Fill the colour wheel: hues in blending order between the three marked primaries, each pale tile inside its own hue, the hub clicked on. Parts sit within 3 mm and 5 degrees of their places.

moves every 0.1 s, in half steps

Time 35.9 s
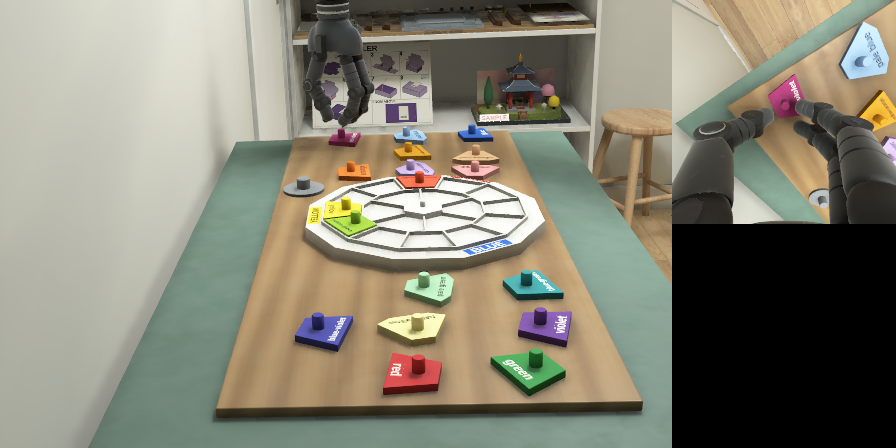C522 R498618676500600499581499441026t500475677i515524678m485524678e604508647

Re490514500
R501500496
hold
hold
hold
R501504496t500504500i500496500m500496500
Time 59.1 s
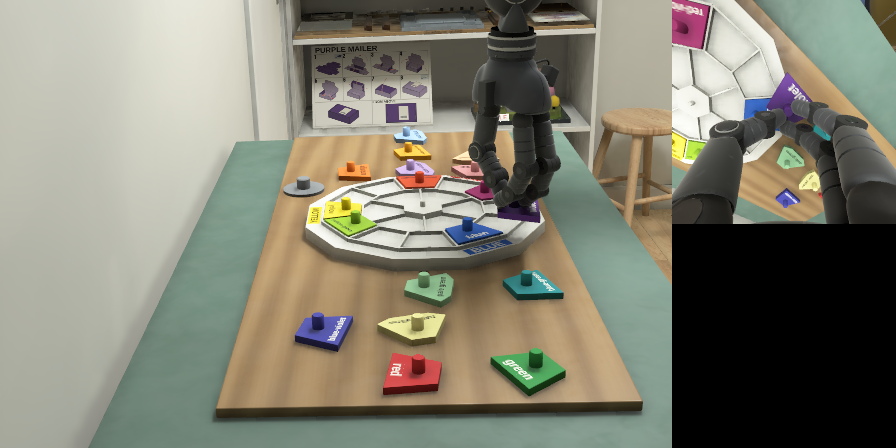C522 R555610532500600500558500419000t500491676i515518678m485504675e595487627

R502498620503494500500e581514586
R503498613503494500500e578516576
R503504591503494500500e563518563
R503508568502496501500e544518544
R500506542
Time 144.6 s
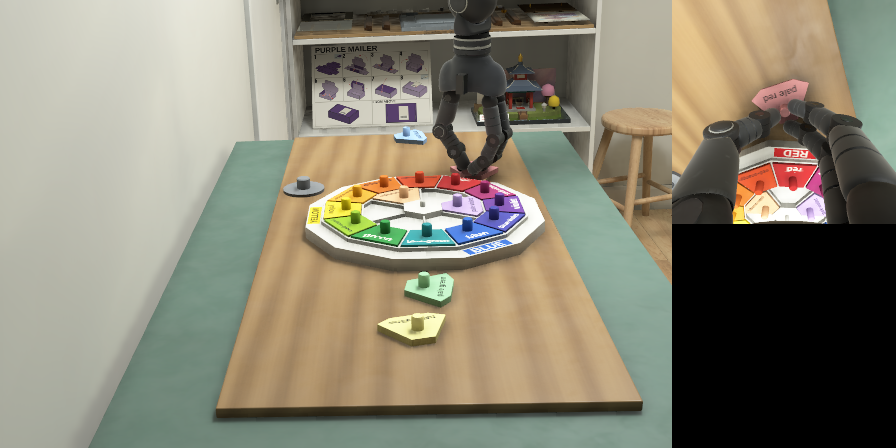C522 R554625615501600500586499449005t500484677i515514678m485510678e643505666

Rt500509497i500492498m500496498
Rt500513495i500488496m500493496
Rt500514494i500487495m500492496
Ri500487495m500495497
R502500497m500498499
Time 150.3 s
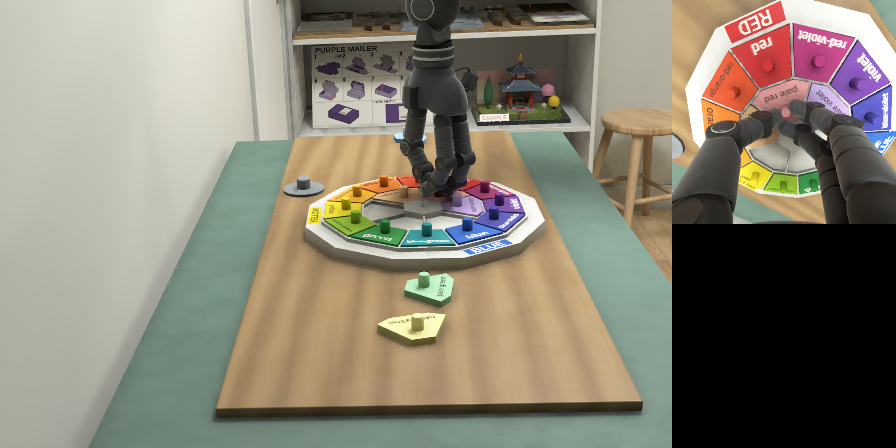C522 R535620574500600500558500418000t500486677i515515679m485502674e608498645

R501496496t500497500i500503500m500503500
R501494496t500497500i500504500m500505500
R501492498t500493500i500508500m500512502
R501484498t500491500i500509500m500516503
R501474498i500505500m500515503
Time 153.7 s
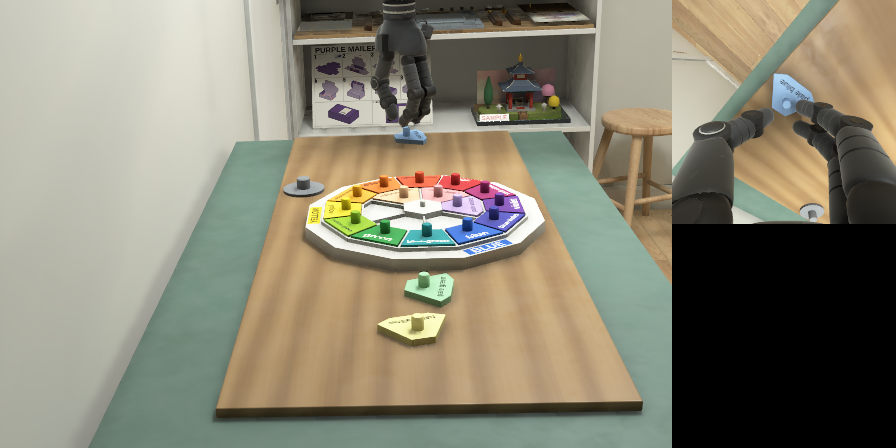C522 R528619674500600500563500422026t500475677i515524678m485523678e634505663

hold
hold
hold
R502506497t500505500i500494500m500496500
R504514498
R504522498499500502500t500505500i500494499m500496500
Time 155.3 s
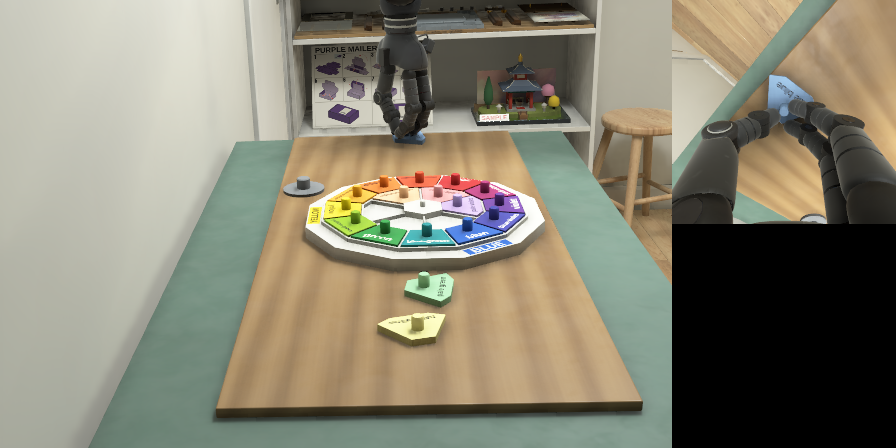C522 R528625674500600500563500423006t500484676i515515678m485510678e634509665

Rt500504499i500497499m500499499
Rt500509497i500493498m500496498
R502496497t500513495i500490496m500493496
R502494497
R501492498i500489496m500495498
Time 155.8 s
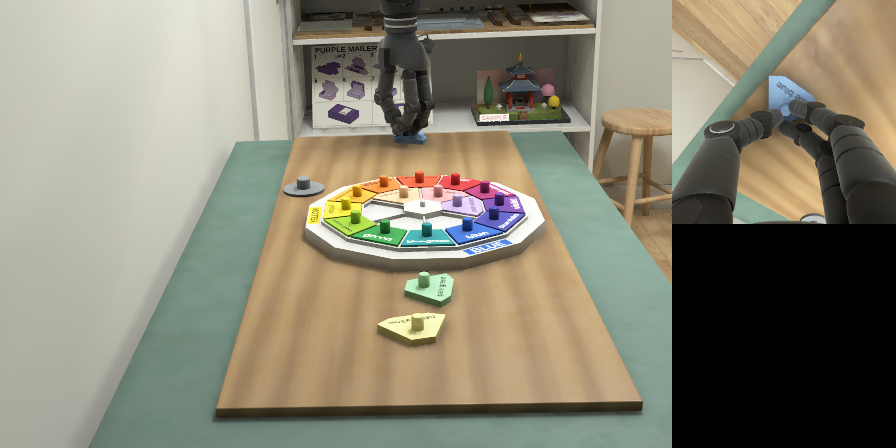C522 R528625674500600500563500422000t500488675i515515678m485503675e634509665

R501482498i500488496
R501470496
R501446491500502500500
R501428481500504500500e501468486
R503436451501514498500
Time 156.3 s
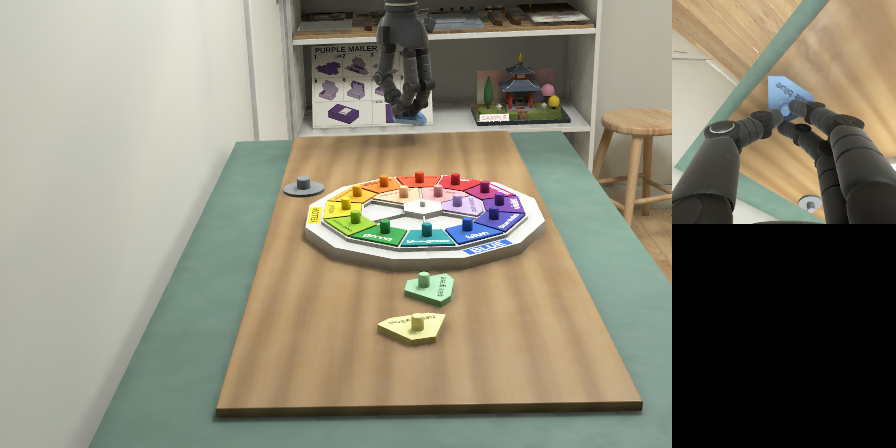C522 R529613671499600500561500421000t500488675i515515678m485502675e636504663

R505460417501524498500
R506482389498532499500
R507494374498536499500e490502497
R507498364498540499500e481498492
R506496361498540499500e475500490
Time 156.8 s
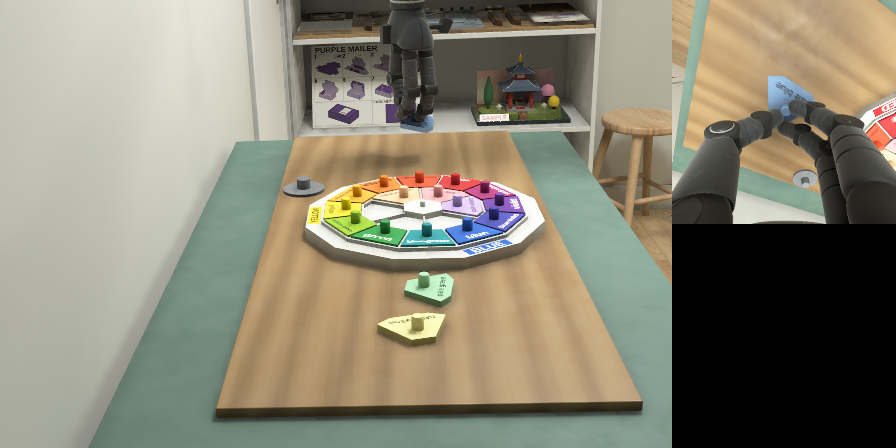C522 R530610640500600500533500406000t500488675i515515678m485502675e635501661

R508498363498540499500e471502489
R507498364498540499500e464496484
R506498361497540500500e461472469
R506496361497540500500i500487495m500498499e457470464
R509496361497540500500e453484466
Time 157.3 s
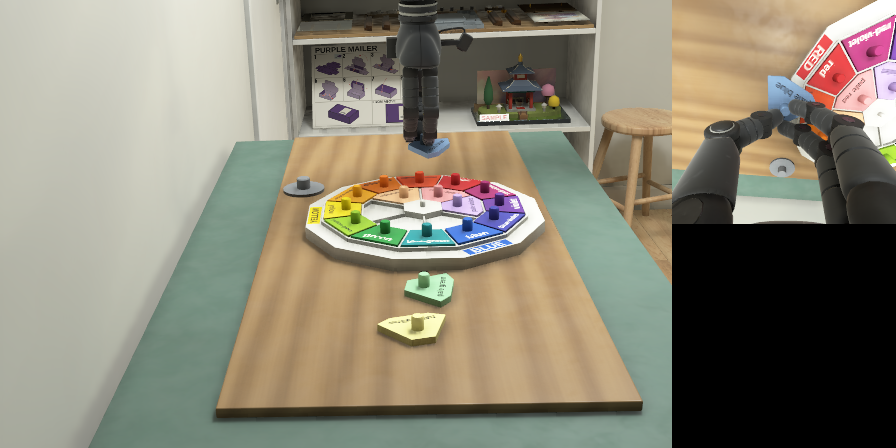C522 R532610605500600501497501400000t500488675i515515678m485502675e626495654

R508498363497540500500e446498469
R507500364497540500500e440502467
R505498363497540498500e437502464
R507498364497538498500e434502458
R506500371497538500500e437502454
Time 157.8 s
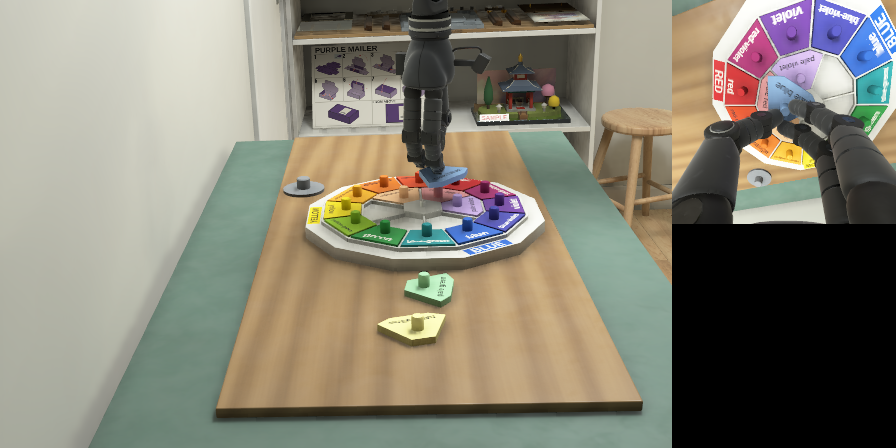C522 R533610570500600501461501408000t500488675i515515678m485502674e610493643

R507504391497532500500e445504460
R504508416497524500500
R503508448498514499500
R503506472498508499500
R501502488
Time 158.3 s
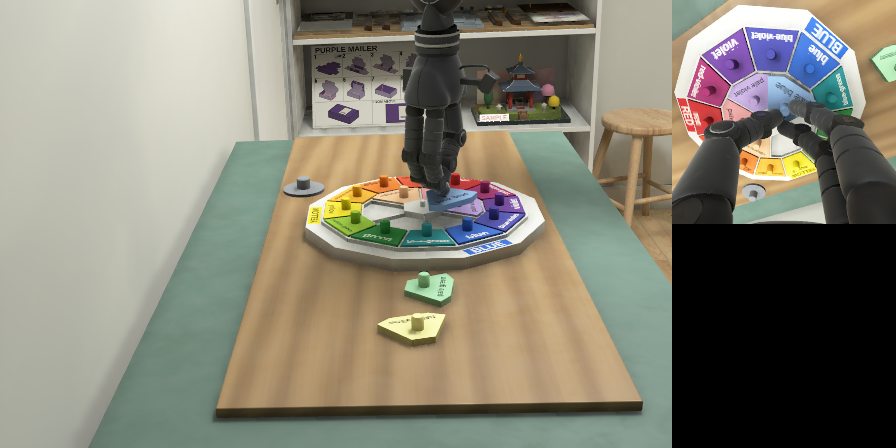C522 R534612554500600500446500416000t500488675i515515678m485502674e599493635

hold
hold
hold
R498506496500502500500
R498514496500504500500
R498518496500504500500
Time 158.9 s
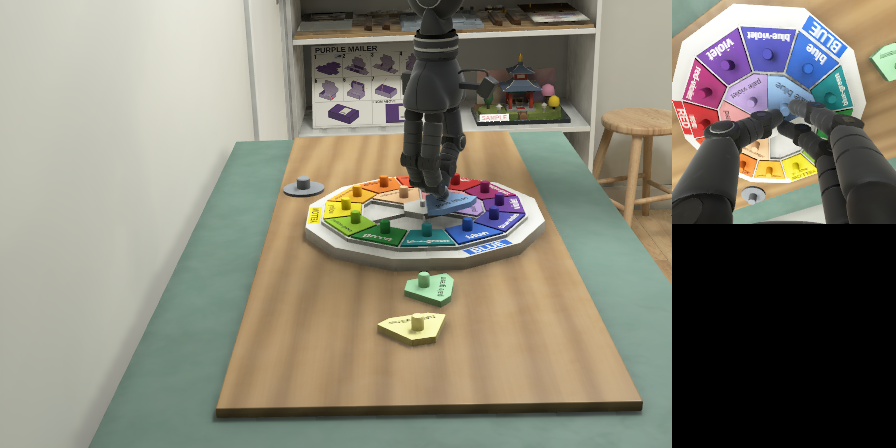C522 R534613554500600500446500416000t500488675i515515678m485502674e598495635

R501518496
R502512497
R502506497
hold
Rt500508497i500486494
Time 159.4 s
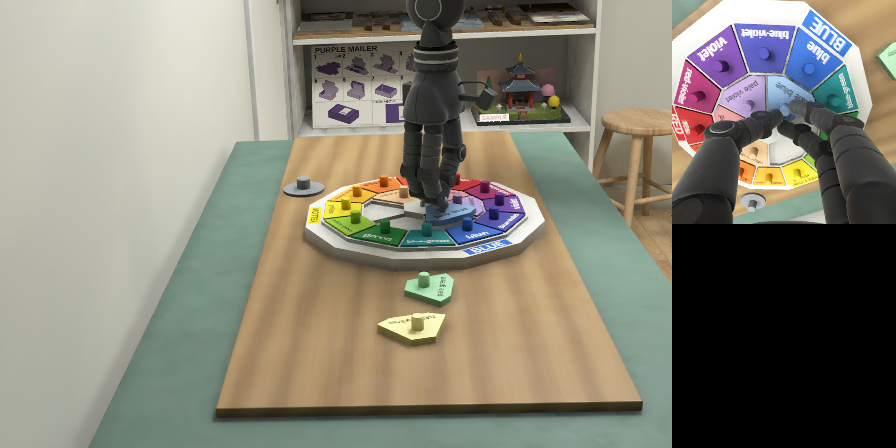C522 R534617554500600500445500417000t500488675i515515678m485502674e596497635

hold
hold
R500500500
R499504502
R500510500
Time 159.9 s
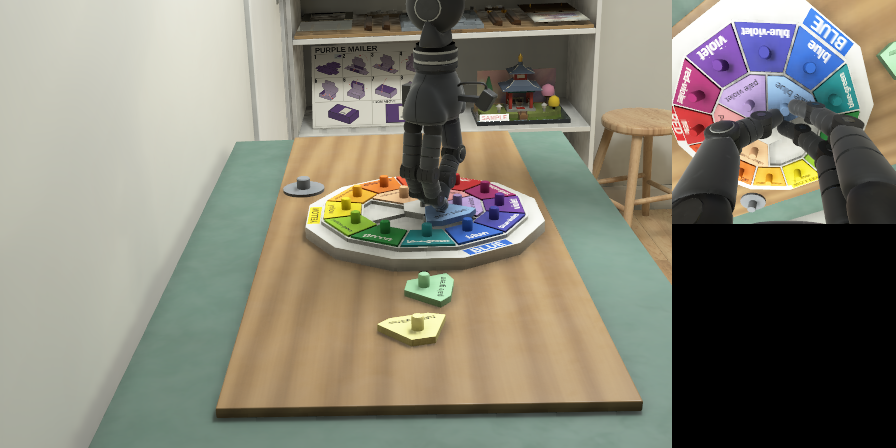C522 R533618554500600500445500417000t500487675i515514678m485502674e596497636

R501512498
R502510497
R502508497
hold
hold
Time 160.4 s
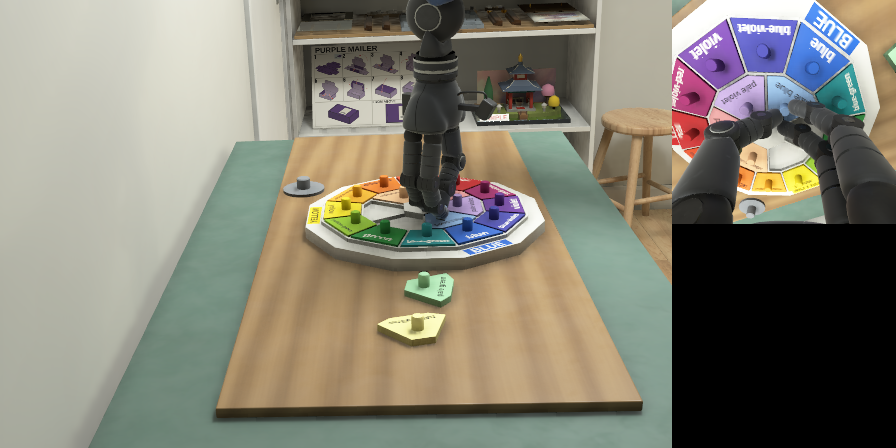C522 R534621554500600500445500417000t500487675i515514677m485502674e595499636

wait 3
R501500498
hold
hold
Rt500504499i500493498m500499500
R501498498t500501500i500499500m500499500
R501496498t500498500i500502500m500502500
R501496498t500497500i500503500m500503500e503496500
R501494498t500496500i500503500m500505500
R501490498t500491500i500508500m500514502
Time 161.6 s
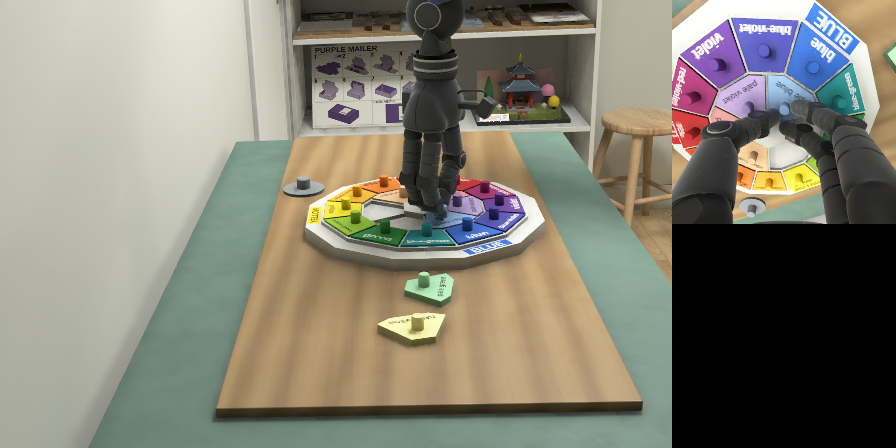C522 R534620554500600500445500417006t500483676i515518678m485505675e596498636

R502482497m500517502
R501474496t500494500i500505500m500515502
R499468494t500497501m500510502
R498466486500498500500
R493476458500488500500m500503501
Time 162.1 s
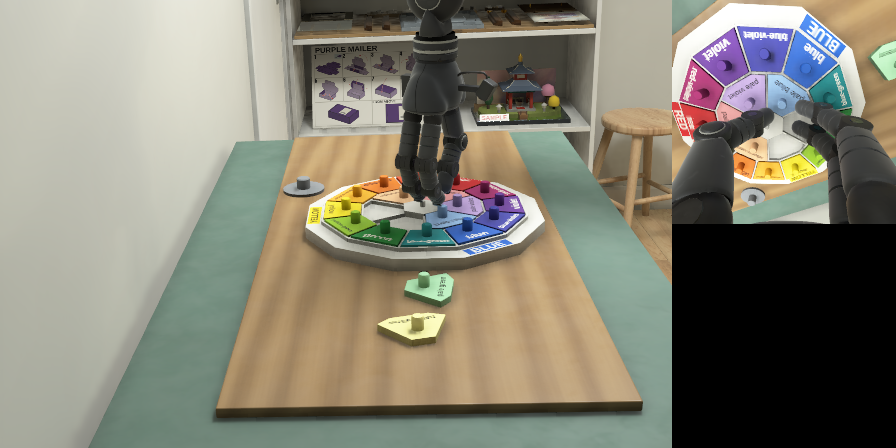C522 R533613552500600499446500416025t500475677i515524678m485522678e597495635

R487490426502478501500e459486451
R480500394502468501500e436488424
R476498372500462500500e428490409
R475498364500458500500e426492400
R476498362500456500500e430494395
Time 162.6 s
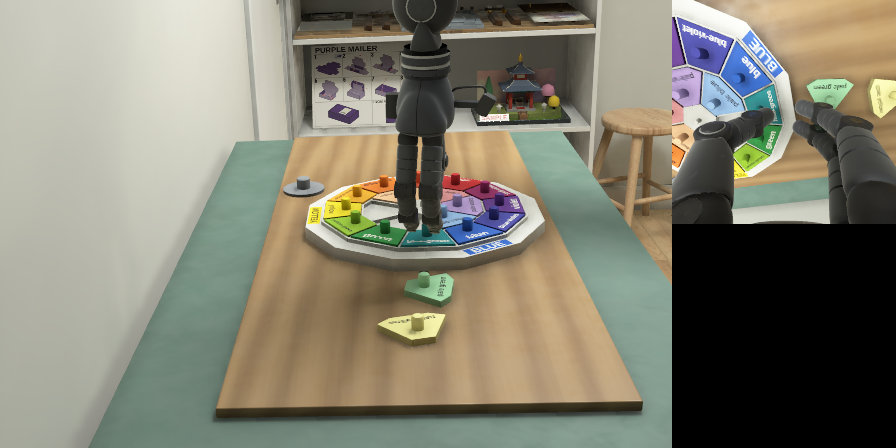C522 R527613522500600500476501403026t500475677i515524678m485523678e581491613

R477498365500458500500e437496393
R476498362499458502500e441496386
R475500364499458502500e447498388
R476506372499460502500e453504390
R481518393499468502500e461512408
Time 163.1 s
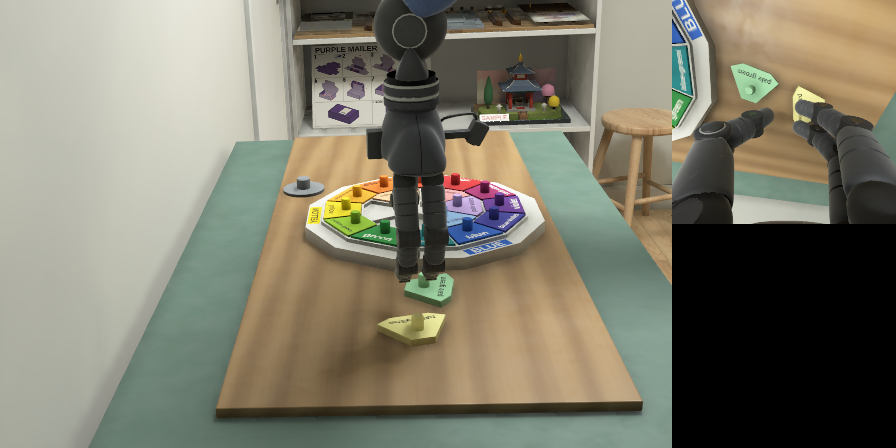C522 R520614488500600501514501401026t500475677i515524678m485523678e566489582

R485524415499474502500
R490520449499484502500
R494514474499492502500
R499506492
R501502498
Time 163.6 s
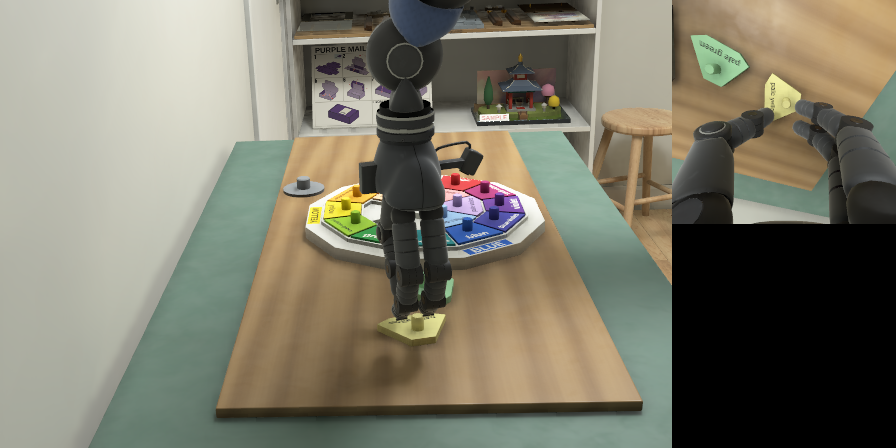C522 R518619478500600501524501403026t500475677i515524678m485523678e561492570

R503500500
hold
hold
R501506498t500505500i500496500m500496500
R503514500
R504522498t500506500i500495500m500496500
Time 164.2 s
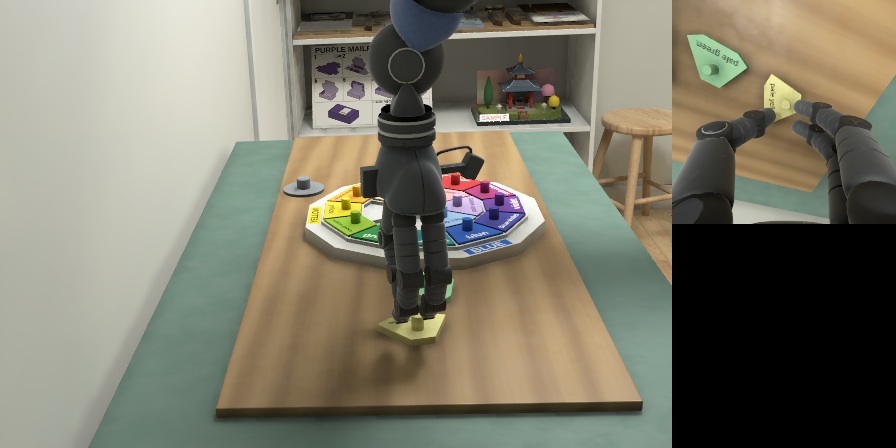C522 R519620478500600500524500403020t500479677i515521678m485521678e560493570

R504526498t500506500i500495500m500496500
R501522498t500505500i500495500m500496500
R501512498t500505500i500495500m500496500
R501504498t500505500i500495500m500495500
Rt500505500i500501500
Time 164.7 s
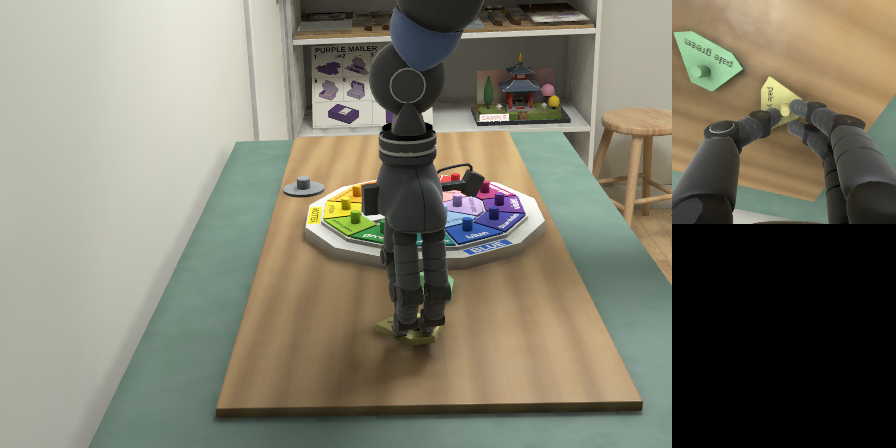C522 R519625478500600500524500403009t500485677i515516678m485516678e559496570

Rt500501500i500501500m500495500
Rm500495500
Rm500495500
R502502497498500499500m500495500
Rt500504498i500497499m500499499
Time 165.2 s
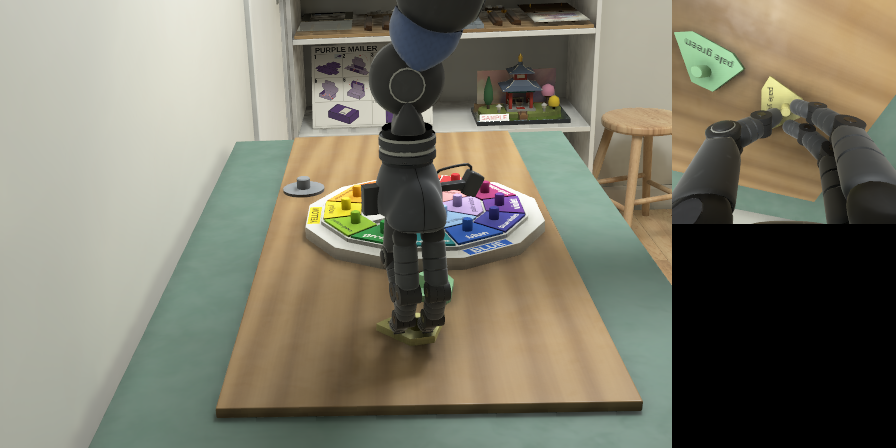C522 R519625478500600500524500403004t500486677i515517678m485509678e559496570

Rt500509497i500493498m500496498
Rt500514494i500489496m500494496
R502500497m500493497
R502498497i500488496
R502496497
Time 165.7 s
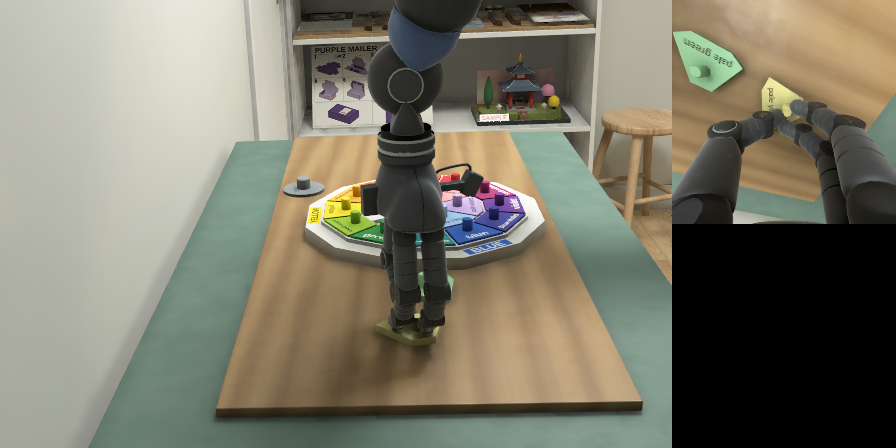C522 R519625478500600500524500403000t500489676i515517678m485503675e559497571

R502486497
R503474500e510482497
R502450504500498500500
R501432513500494500500
R500438537500482500500
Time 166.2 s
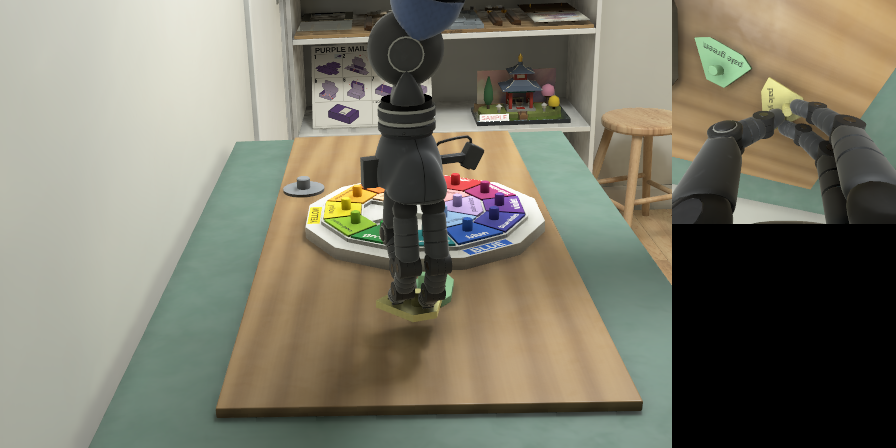C522 R519616479500600500525500403000t500490676i515517678m485503675e563490572

R499460566501470498500
R497480596501458498500e539470565
R495492617500450500500e546472577
R498496626500446500500
R498496626500446500500
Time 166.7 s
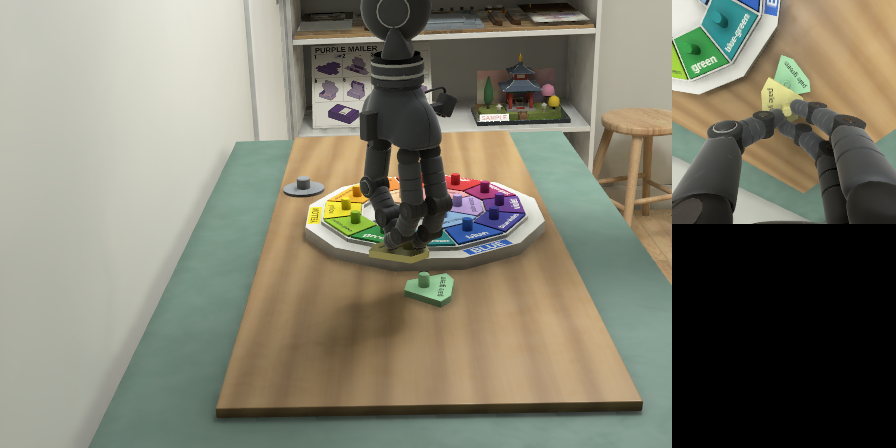C522 R518610505500600499560499420000t500490676i515517678m485503675e574482591

R499498625503446500500e551484573
R497498624503446500500e552482565
R497496624503444500500e553482563
R496496625502446501500i500487495e553486563
R497498621502448501500e550490558
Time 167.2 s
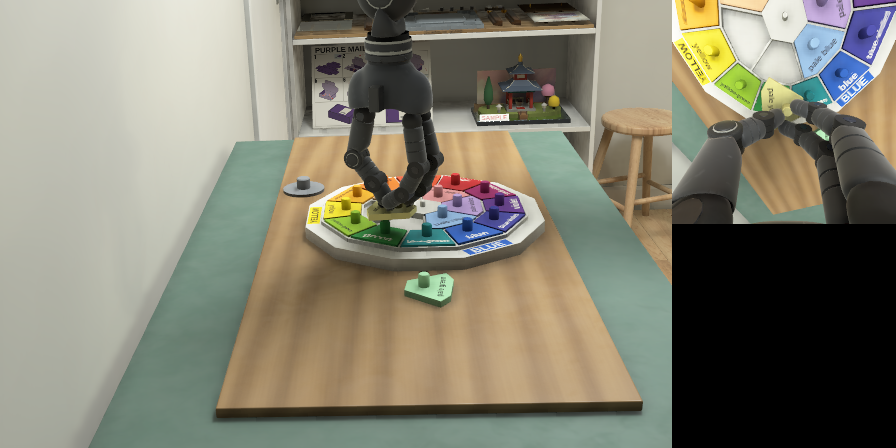C522 R517610539500600500592500460000t500490676i515517678m485503675e589477610

R497500614501450498500e544492549
R497504594501458498500e535496537
R498506568502468501500
R501506540502482501500
R502504518502492501500
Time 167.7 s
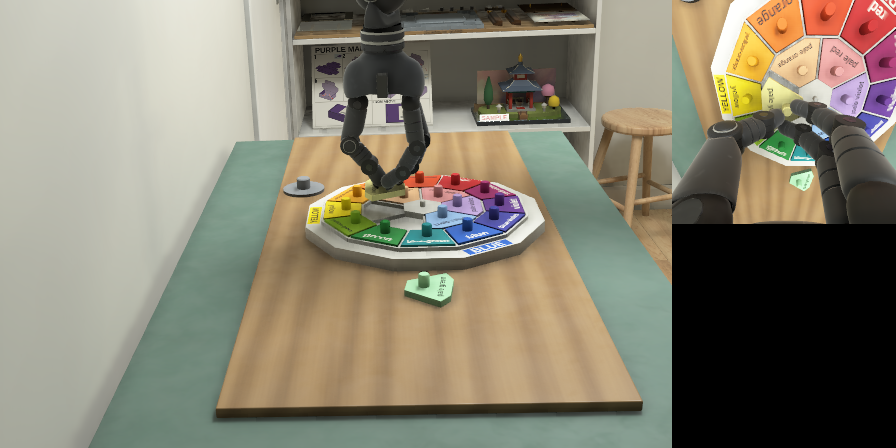C522 R516612562500600499600499492000t500490676i515517678m485503675e598476619

R499502504
R501502498
hold
hold
hold
R498504496
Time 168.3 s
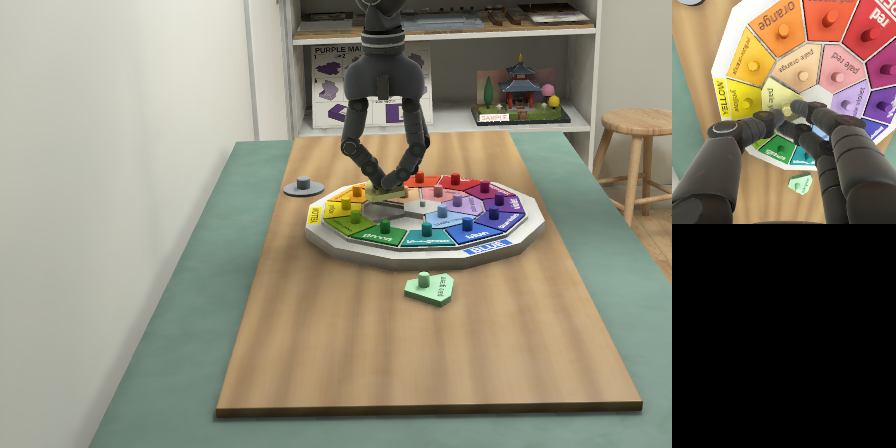C522 R516613563500600500600500493000t500490676i515517678m485503675e598477620

R497512493
R499516494
R500514497
R501510498
hold
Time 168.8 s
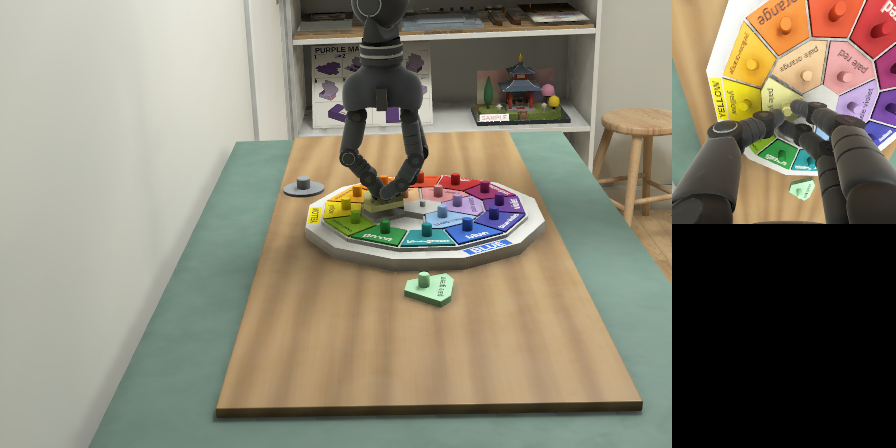C522 R516617562500600500600500493000t500490676i515517678m485503675e596479620

R502500497
Rt500510496i500486495
R500498497
hold
hold
hold
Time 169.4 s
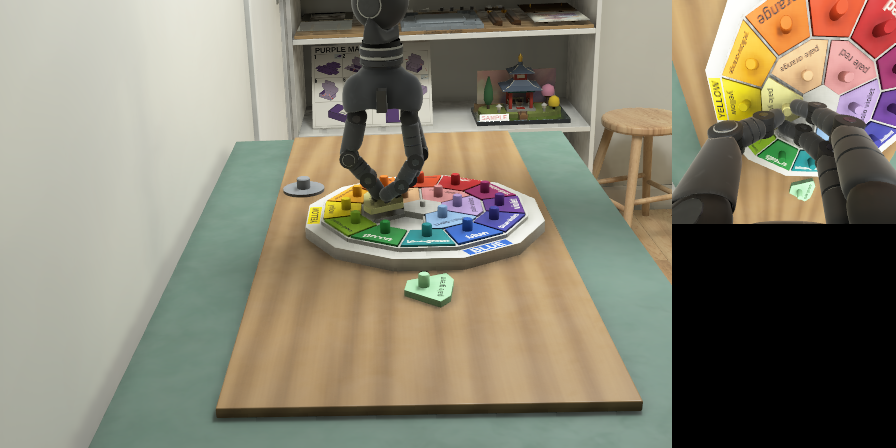C522 R516617562500600500600500493000t500490676i515517678m485503675e595479620

R501502498
R501506498
R502510497
R502512497e489524512
R501510498e489532519
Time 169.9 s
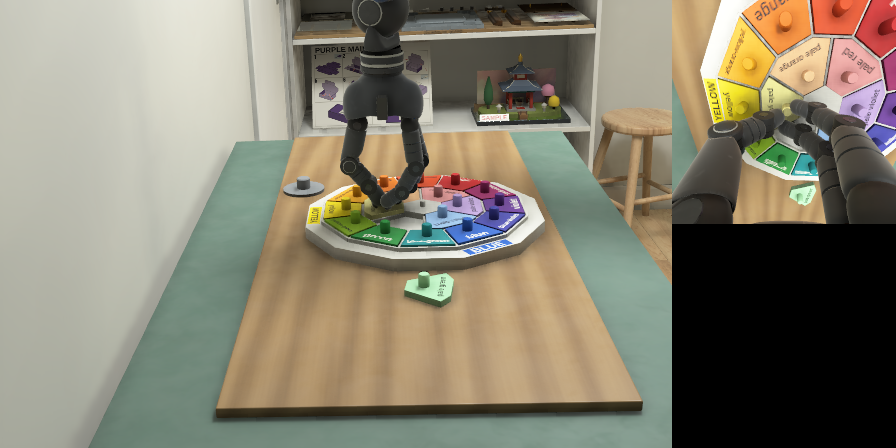C522 R516620562500600500600500493000t500490676i515517678m485503675e594482621

R501508498e490532517
Re493520510
hold
hold
Rt500505498i500493497m500499499
R500498497t500499500i500499500m500499500
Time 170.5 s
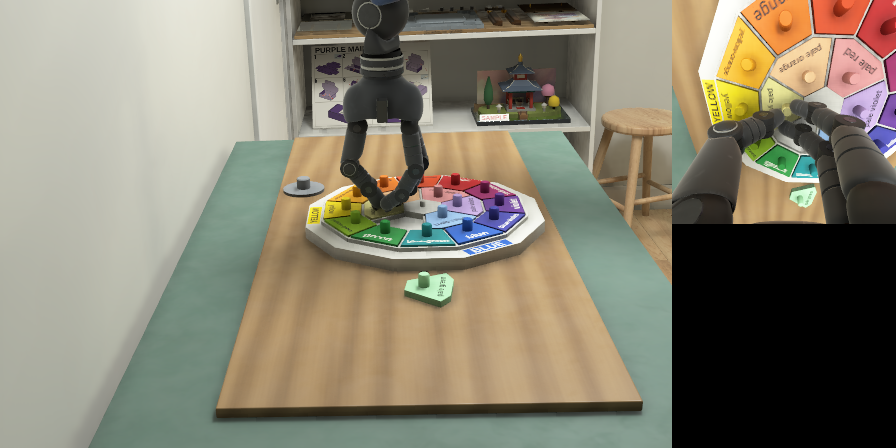C522 R516621562500600500600500493000t500489676i515517678m485503675e594485623

R500496497t500498500i500501500m500502500
Rt500497500i500503500m500503500
R502494497t500497500i500504500m500505500
R502490497t500491500i500508500m500512501
R501482498t500489500i500509500m500516502
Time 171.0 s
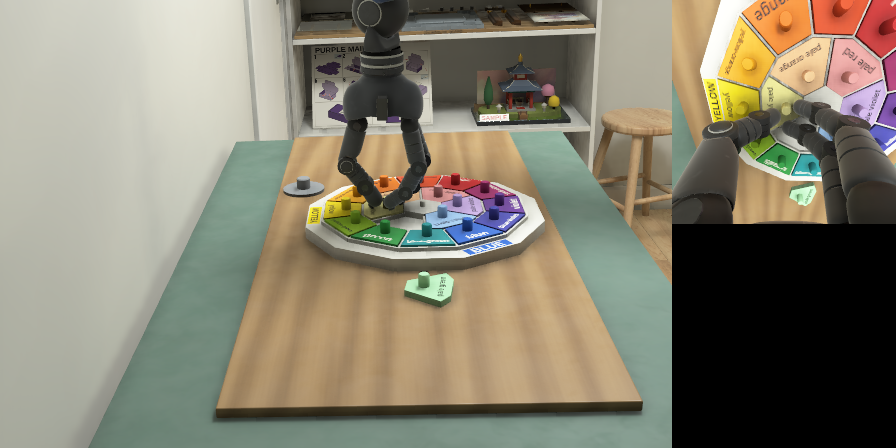C522 R516620562500600500600500493012t500482676i515523678m485511675e594485623

R501474498i500505500m500514502
R502466494i500499500m500510502
R502464487
R506476465
R510490435i500499500
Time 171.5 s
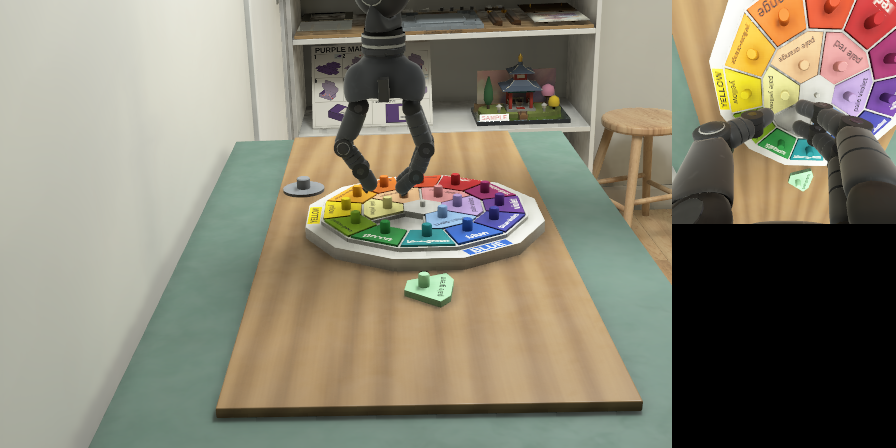C522 R517613558500600500600500493026t500475676i515524678m485523678e596481622

R514498402501498498500e463494452
R519500378500496500500e456494438
R521498368502496501500
R523500366500496500500
R522502370e451504428
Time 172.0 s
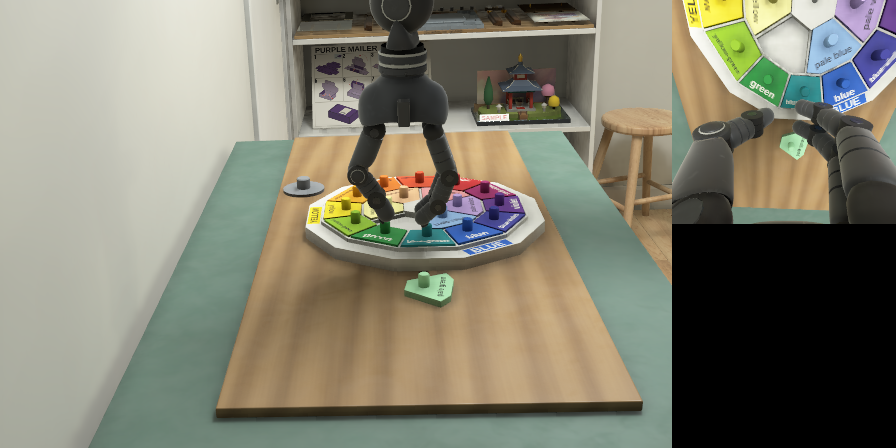C522 R521613525500600501600500496026t500475676i515524678m485523678e584479605

R520508374498496499500
R517516394
R513524421
R508520451
R506514475499498502500
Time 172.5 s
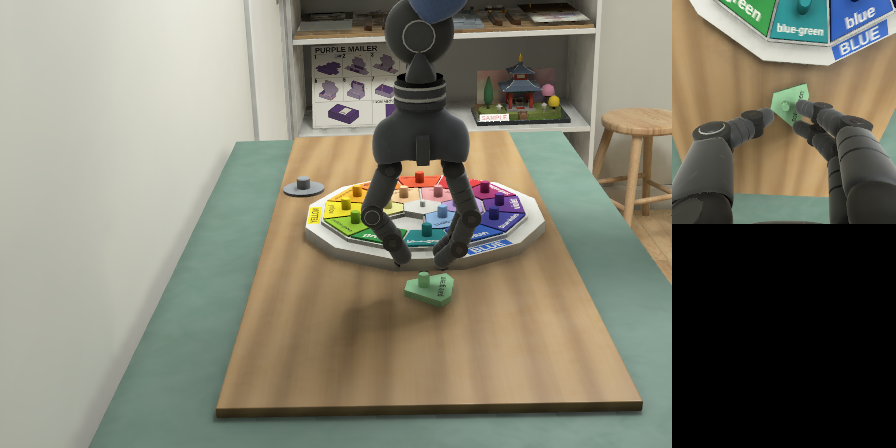C522 R525618504500600501600500498026t500475676i515524678m485523678e574482589

R503506490
R501502496
R501500498
R501500498
hold
hold
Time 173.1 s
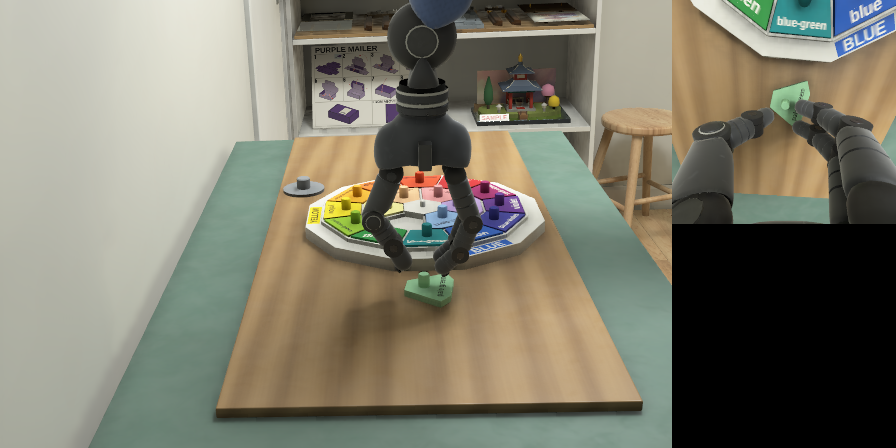C522 R525619504500600500600500499026t500475676i515524678m485523678e573483589

R501504498t500503500i500496500m500497500
R500514497t500504500i500495500m500496500
R500522497t500504500i500495500m500496500
R500526497t500504500i500495500m500496500e488516499
R501520498t500504500i500495500m500496500e491512499
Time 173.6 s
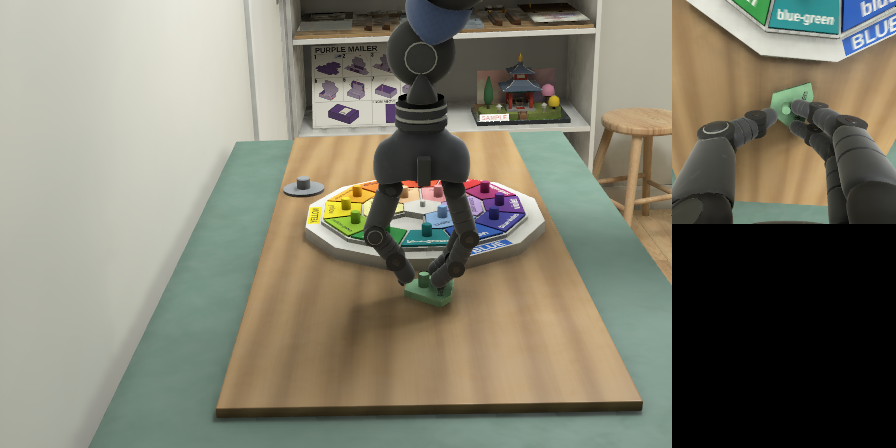C522 R524624504500600500600500499016t500480676i515518678m485519678e571486589

R502514497t500504500i500495500m500496500e493510500
Rt500504500i500495500m500496500
Rt500504500i500495500m500496500
Rt500501500i500498500m500496500
Rt500499500i500501500m500496500
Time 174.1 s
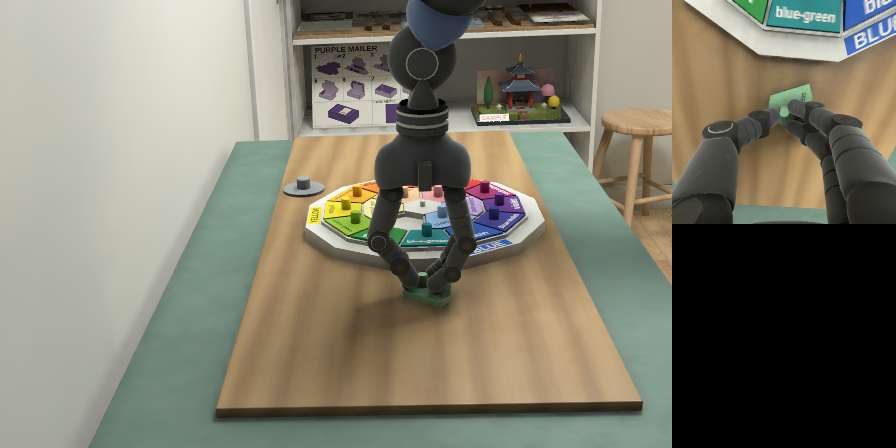C522 R525625504500600500600500499007t500484677i515514678m485513678e570486588

R501502498498500499500m500496500
Rm500496500
Rm500496500
Rt500502499i500498499m500499499
Rt500507497i500494498m500497498
R500500497t500512495i500490496m500493496
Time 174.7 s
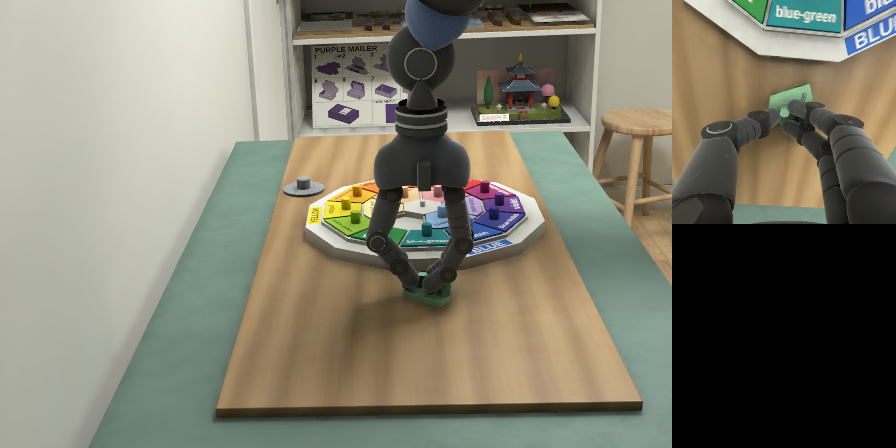C522 R525625504500600500600500499005t500484676i515514678m485508677e570487589

R501498496t500512495
R502494497
R502484497t500509496i500489496
R501470498502502501500
R500446503502506501500
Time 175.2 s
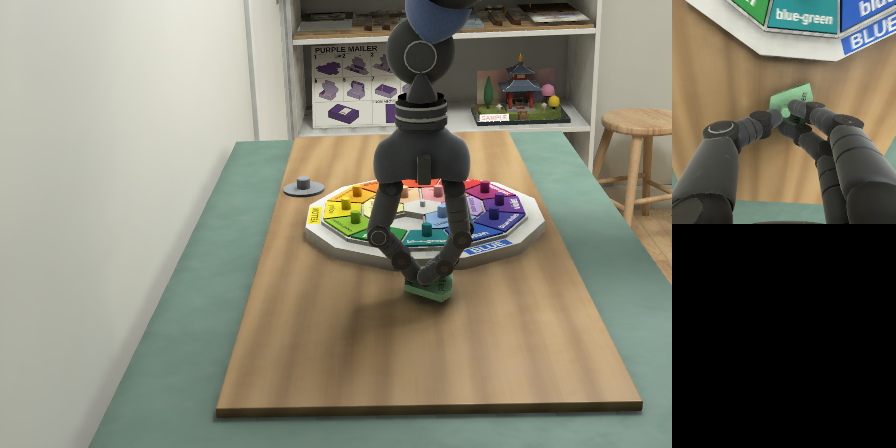C522 R525622504500600500600500498000t500487675i515514678m485502674e571485589

R500428510500514500500e531464515
R499438529500534500500e532476531
R498464548500554500500e524498545
R496486561500570500500e518516557
R495494568501578498500e516522561
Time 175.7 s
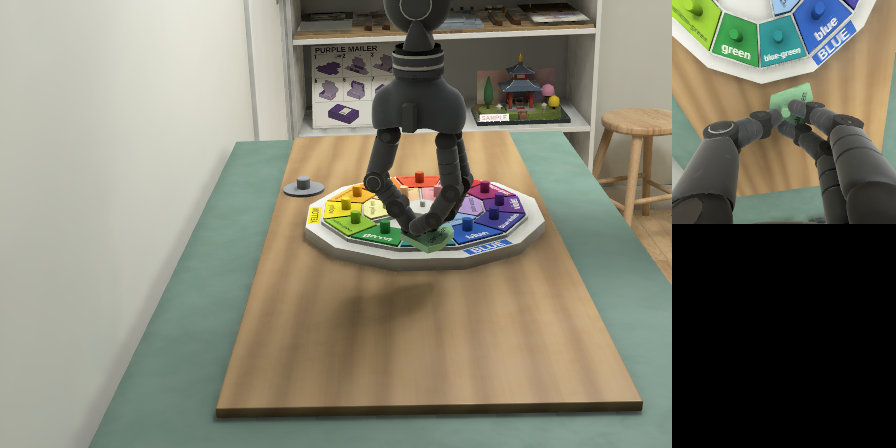C522 R524610511500600500595500468000t500487675i515514678m485502674e579481599

R497498569501582498500e517526562
R497498569500582500500e520526561
R497498569500580500500e520526558
R495498568501582498500e522524555
R495498568503582500500e521526552
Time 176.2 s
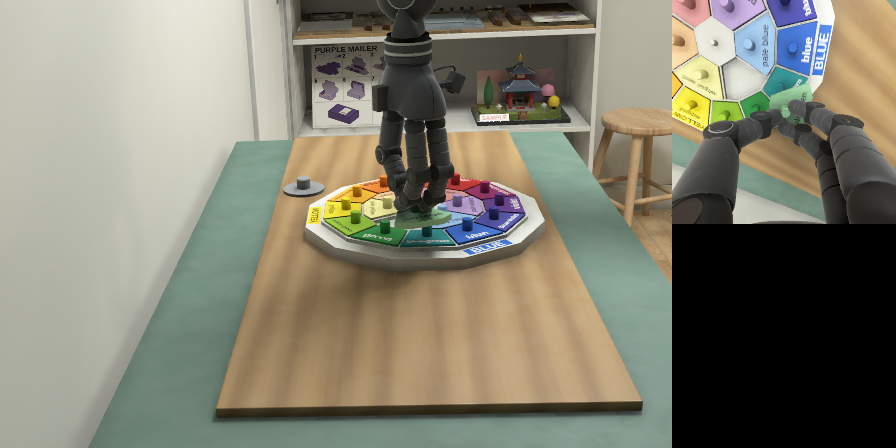C522 R523610533500600499540499409000t500487675i515514678m485502674e585487615

R495498568502580501500e524526552
R495498568502580501500e524524552
R498500565500576500500e523524546
R497502555501566498500
R498506543501550498500
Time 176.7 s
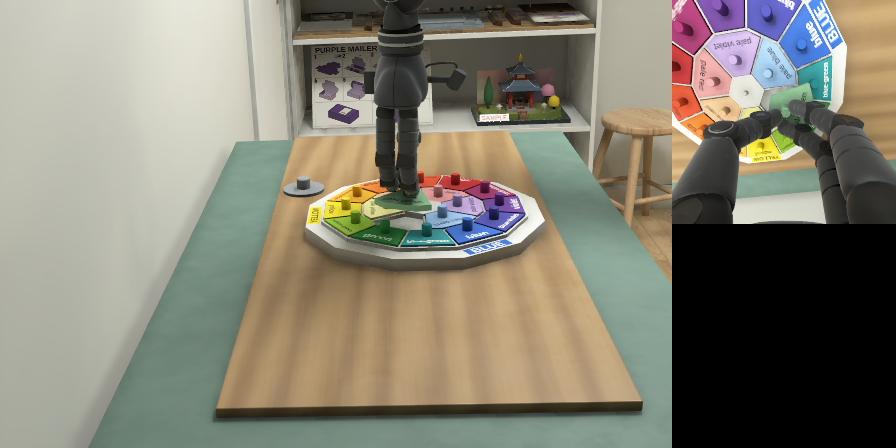C522 R521611551500600499472500404000t500487675i515514678m485502674e592493628

R498508523502530501500
R500506510502516501500
R502502501
R501500498
R501500498
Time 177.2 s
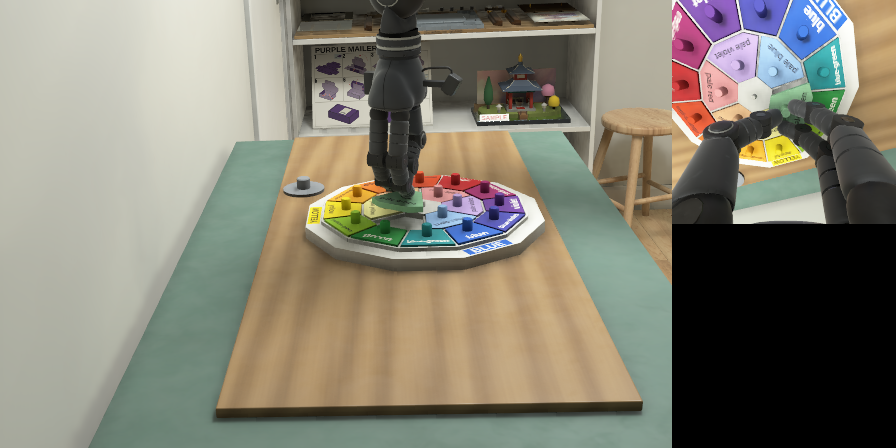C522 R521613554500600500458500409000t500487675i515514678m485502674e593495630

hold
hold
Rt500508497i500487495
hold
R502504497
R502512497
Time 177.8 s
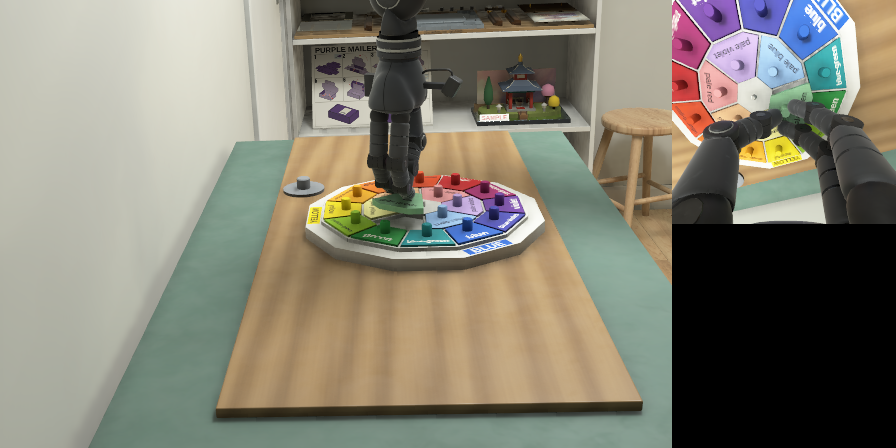C522 R521614554500600500458500409000t500487675i515514678m485502674e592496630

R502516497500498500500
R500516497
R500512497
R501506498
hold
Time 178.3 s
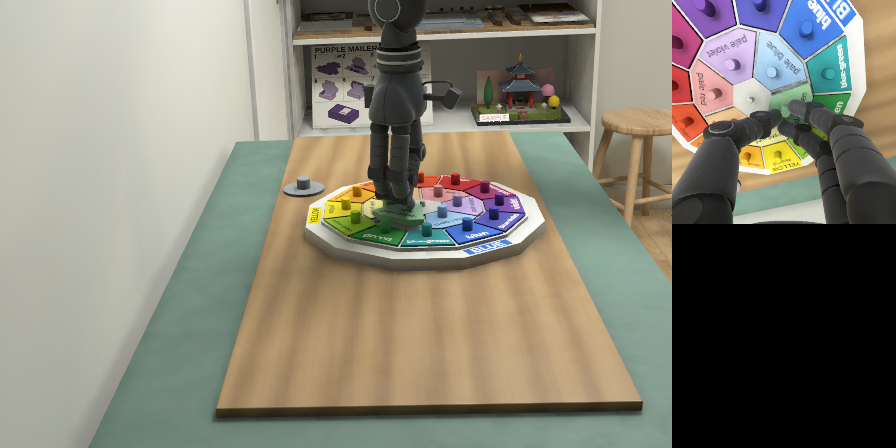C522 R521617554500600500459500409000t500487675i515514678m485502674e591498631

hold
hold
R501502496
R501506498e497502498
R501510498
R502510497
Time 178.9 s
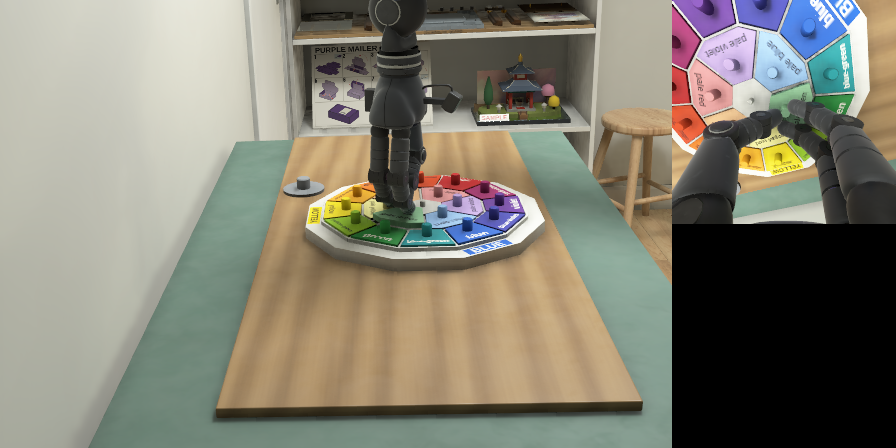C522 R521619554500600500459500409000t500487675i515514678m485502674e591498631

R502510497
R501508498
R500504497
hold
hold
R501498498t500506498i500490497
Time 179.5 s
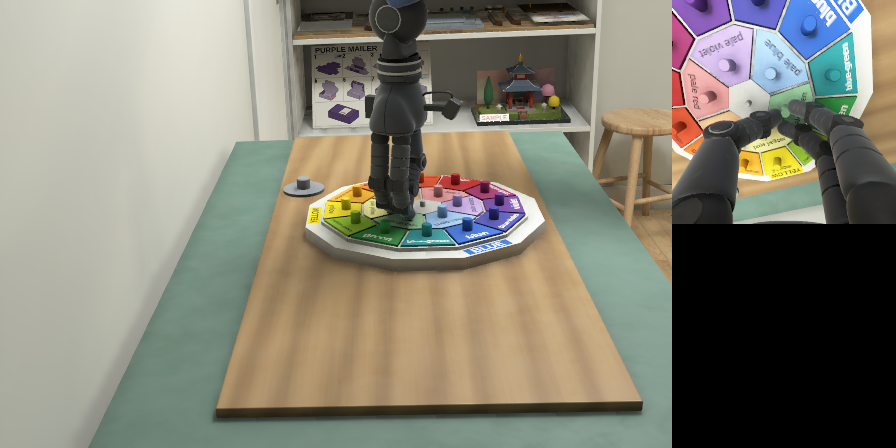C522 R521621554500600500459500409000t500486675i515513677m485502674e590500631

R501496498t500502499i500497499
Rt500499500i500501500m500501500
R501494498t500498500i500502500m500503500
Rt500497500i500503500m500504501
R501490496t500496500i500504500m500505501
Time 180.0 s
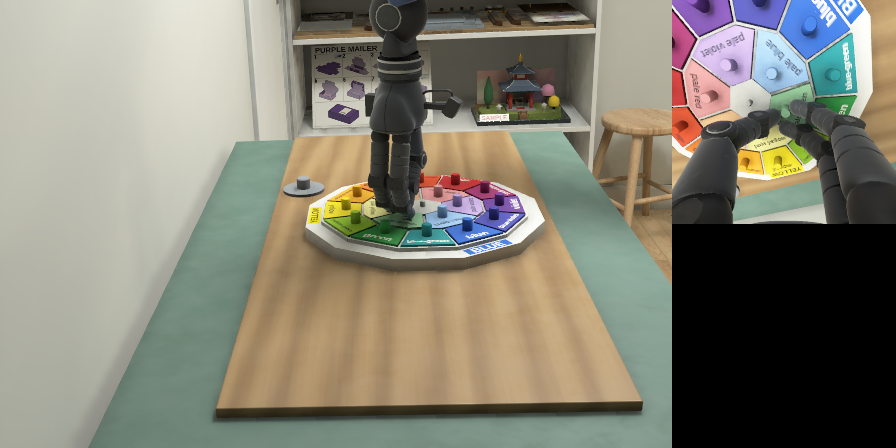C522 R521620554500600500459500409005t500483676i515516678m485505674e590499631

R501482496t500487501i500513500m500519503
R501472498t500488501m500521503
R499466502m500519502
R494466508t500496500m500511501
R477478532500498500500t500498500e509492504
